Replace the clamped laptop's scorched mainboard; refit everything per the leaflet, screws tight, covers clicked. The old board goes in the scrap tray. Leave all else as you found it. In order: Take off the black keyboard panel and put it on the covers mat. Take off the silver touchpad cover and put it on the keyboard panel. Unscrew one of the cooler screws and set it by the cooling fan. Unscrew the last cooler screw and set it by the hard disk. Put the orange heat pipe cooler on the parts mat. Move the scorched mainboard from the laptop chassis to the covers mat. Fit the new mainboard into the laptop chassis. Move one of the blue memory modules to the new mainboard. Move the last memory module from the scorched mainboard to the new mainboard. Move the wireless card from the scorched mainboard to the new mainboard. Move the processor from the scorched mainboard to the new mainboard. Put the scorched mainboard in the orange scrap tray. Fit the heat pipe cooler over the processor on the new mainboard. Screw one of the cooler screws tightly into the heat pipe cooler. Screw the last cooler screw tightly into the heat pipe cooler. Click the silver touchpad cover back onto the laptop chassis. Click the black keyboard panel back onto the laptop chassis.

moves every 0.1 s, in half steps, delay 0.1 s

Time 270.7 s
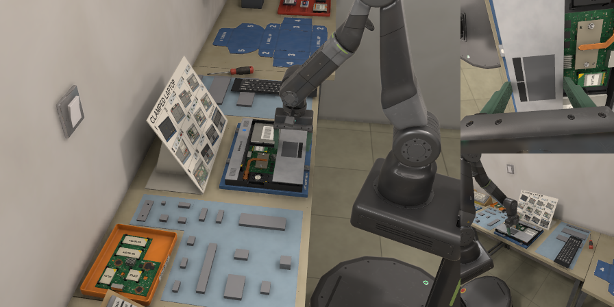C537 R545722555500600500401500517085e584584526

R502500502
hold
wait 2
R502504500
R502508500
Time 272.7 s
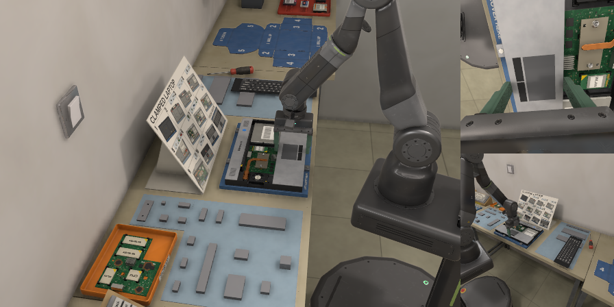C537 R545725555500600500401500517085e581585527

R502498500
R502496500
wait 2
R502498500
R502500500498500500510
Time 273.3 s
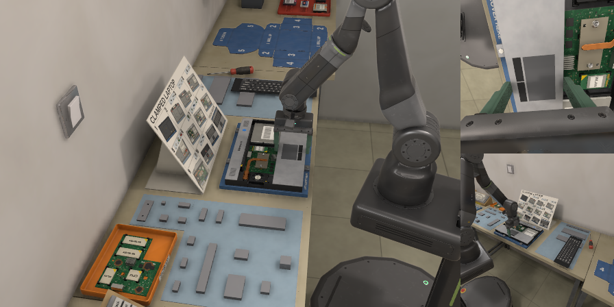C537 R545725555500600500401500517085e582585527

R502500500498500500507
hold
hold
hold
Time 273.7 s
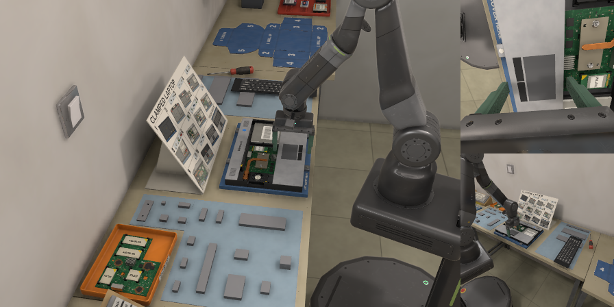C537 R546725555500600500401500517095e581585528

hold
hold
hold
hold
hold
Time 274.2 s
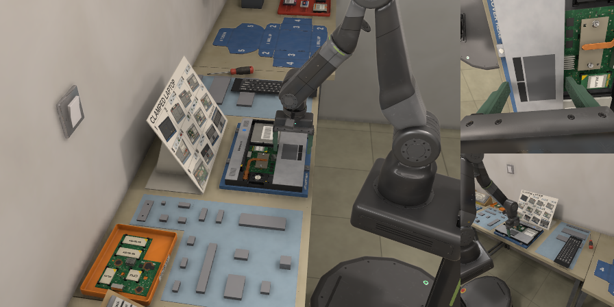C537 R546725555500600500401500517092e581585528

hold
R500486504502498500500
R500474512502494500500
R500474538500484500500
R498482568500472500504
